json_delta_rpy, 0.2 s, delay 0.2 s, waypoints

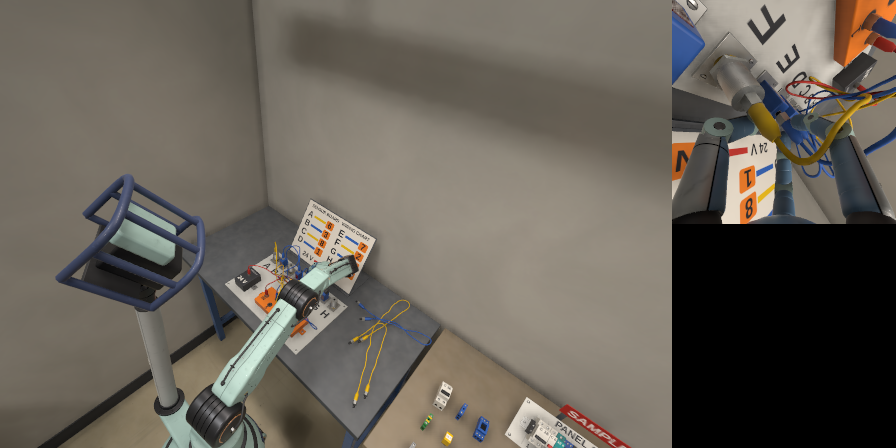R 589 267 76, -19 70 -69, -31 62 72, 22, tips 0 -25 147, 13 11 146, -14 7 146. Base. Camera -92 -408 1191, 60 48 -64, 67 -74 7

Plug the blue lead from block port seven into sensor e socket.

{"arm": {"position": {"x": -1.3, "y": 1.9, "z": 4.4}, "rotation": {"roll": -19.4, "pitch": -4.8, "yaw": 1.3}, "grip": 0.26, "index": {"index_x": 13.0, "index_y": 2.0, "index_z": 0.0}, "middle": {"middle_x": -7.6, "middle_y": 5.8, "middle_z": 0.1}}, "base": {"forward": 0.3, "left": 0.3, "turn_left": 0.0}}
